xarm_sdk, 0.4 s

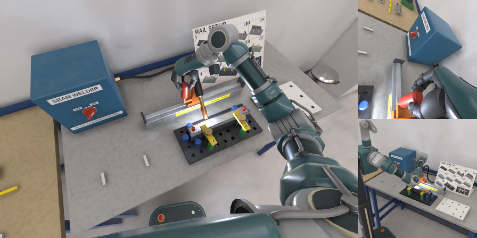R 544 -98 221, 0 -1 -100, 27 96 -1, 21, tips 15 28 124, 24 62 125, 6 66 126, -10 43 56, -22 42 51. Base. Head -9 59. Camera 122 -11 700, 50 -8 -86, -15 -99 0
arm.set_servo_cartesian([544.4, -98.0, 221.0, -179.4, 0.3, 164.6])
arm.set_gripper_position(189)
arm.move_thumb(15.4, 27.7, 124.3)
arm.move_index(24.2, 62.3, 125.2)
arm.move_middle(6.5, 65.8, 126.1)
arm.move_ring(-10.0, 43.3, 55.8)
arm.move_little(-21.8, 41.7, 50.7)
base.move(0.0, 0.0, 0.0)
head.move(-8.6, 59.3)

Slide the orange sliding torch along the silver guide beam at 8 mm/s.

arm.set_servo_cartesian([545.4, -104.8, 222.4, -179.2, 0.3, 164.5])
arm.set_gripper_position(56)
arm.move_thumb(16.4, 44.9, 119.3)
arm.move_index(21.6, 49.1, 120.2)
arm.move_middle(5.9, 49.9, 119.3)
arm.move_ring(-10.0, 42.9, 55.7)
arm.move_little(-21.1, 40.9, 51.4)
base.move(0.0, 0.1, 0.0)
